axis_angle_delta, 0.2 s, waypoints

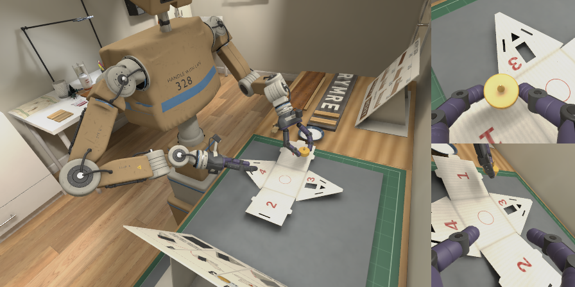R 400 -173 968, 74 55 -38, 67 -58 46, 52, tips 0 -34 146, 0 34 147. L 526 6 935, 58 -37 -72, -54 -84 0, 33, tips 0 23 146, 0 -26 147. Base. Camera 677 -685 1529, -49 62 -61, 84 52 -14

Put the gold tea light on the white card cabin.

right position: -1.2 -0.1 -2.0; rotation: 0.49 0.50 -0.71 24.4; gripper: 5.2; thumb: 0.0 0.0 0.0; index: 0.0 0.0 0.0
left position: -1.9 -3.7 -0.9; rotation: -0.87 -0.42 -0.26 0.3; gripper: 1.7; thumb: 0.0 -0.4 -0.1; index: 0.0 0.6 -0.1
base: 0.0 0.0 0.0
